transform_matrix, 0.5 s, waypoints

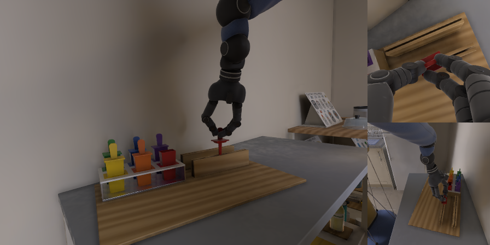R 784 -54 148, 40 -7 -91, -43 -90 -12, 3, tips 0 -15 175, 15 18 179, -15 2 174. Camera 246 342 256, 89 -44 -11, -44 -90 -5
matrix: 0.808 -0.428 0.405 0.784 -0.437 -0.896 -0.075 -0.054 0.395 -0.117 -0.911 0.148; gripper: 0.003; thumb: 0.000 -0.015 0.175; index: 0.015 0.018 0.179; middle: -0.015 0.002 0.174

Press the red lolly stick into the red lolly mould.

matrix: 0.789 -0.462 0.405 0.796 -0.454 -0.883 -0.121 0.058 0.413 -0.088 -0.906 0.215; gripper: 0.000; thumb: 0.000 0.002 0.168; index: 0.015 -0.004 0.170; middle: -0.015 -0.005 0.171
